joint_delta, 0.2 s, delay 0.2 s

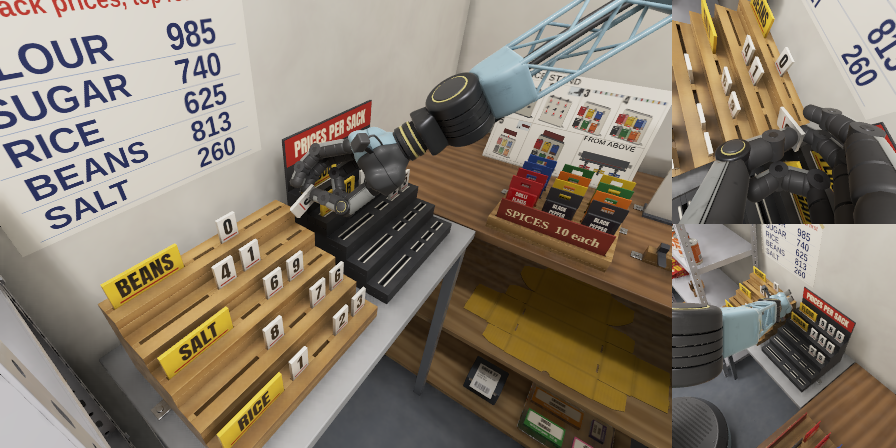R joints 88 71 58 117 0 -1 -32, 688 -296 1009, 75 29 -59, 62 -61 50, 0, tips 0 5 166, 30 33 179, 0 28 179, -30 -25 119. Torso joints 659. Camera 456 196 1364, 29 -74 -61, -93 -37 1

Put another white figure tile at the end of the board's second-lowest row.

R483398423521484465485500t500500500i500501500m500497500r500500500
